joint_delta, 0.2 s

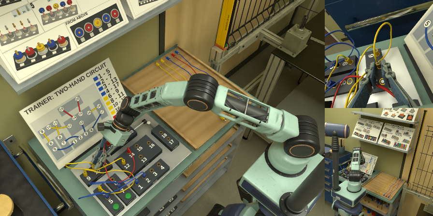R joints -34 64 -14 76 84 51 57, 568 462 68, 1 73 -68, 100 -1 0, 13. Torso joints 387. Base. Camera -25 697 1208, 42 -44 -80, -71 -71 1

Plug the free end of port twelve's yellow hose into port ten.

R500500501501501499498487 B500500500
